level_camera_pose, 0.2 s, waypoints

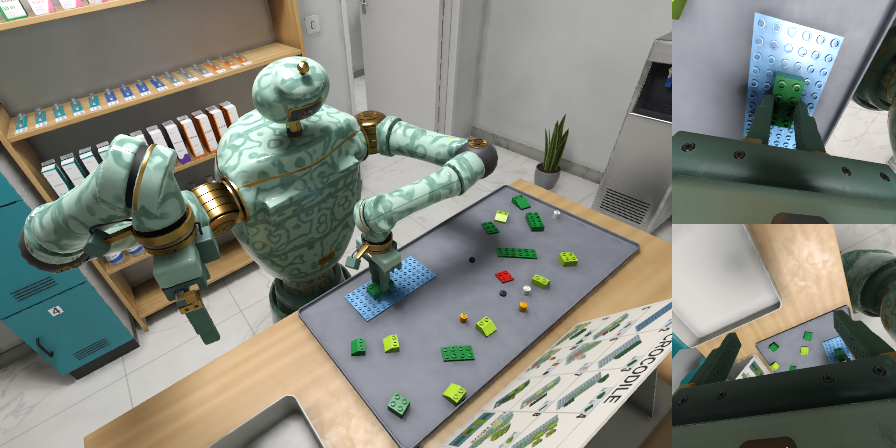R -238 390 341, -1 100 0, -36 0 93, 110. L 20 691 622, -1 100 0, -55 0 83, 25. Base. Camera 1542, -8 62 78, 99 13 0
R441598335499600500464500593110 L505673406499600500445500583025 B500500500

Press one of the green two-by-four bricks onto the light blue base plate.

L505674405500600500445500583000
